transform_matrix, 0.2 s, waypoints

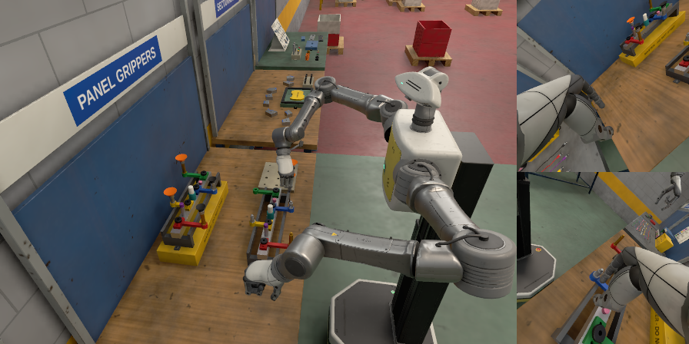R 512 -121 168, 0 0 -100, -22 97 0, 15, tips 15 29 134, 17 72 136, 7 47 80, -11 44 71. L 502 551 333, 0 0 -100, -98 20 0, 26, tips 14 -21 134, 16 -80 136, 7 -47 80, -11 -44 71. Base. Camera 372 1093 1134, 18 -79 -58, -98 -19 -5
right matrix: -0.975 -0.224 -0.004 0.512 -0.224 0.975 -0.005 -0.121 0.005 -0.004 -1.000 0.168; gripper: 0.015; thumb: 0.015 0.029 0.134; index: 0.017 0.072 0.136; middle: 0.007 0.047 0.080; ring: -0.011 0.044 0.071
left matrix: -0.201 -0.980 -0.001 0.502 -0.980 0.201 0.000 0.551 0.000 0.001 -1.000 0.333; gripper: 0.026; thumb: 0.014 -0.021 0.134; index: 0.016 -0.080 0.136; middle: 0.007 -0.047 0.080; ring: -0.011 -0.044 0.071
base: 0.000 0.000 0.000

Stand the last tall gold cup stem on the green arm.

right matrix: -0.988 -0.151 -0.005 0.529 -0.151 0.988 -0.005 -0.181 0.006 -0.004 -1.000 0.163; index: 0.017 0.072 0.135
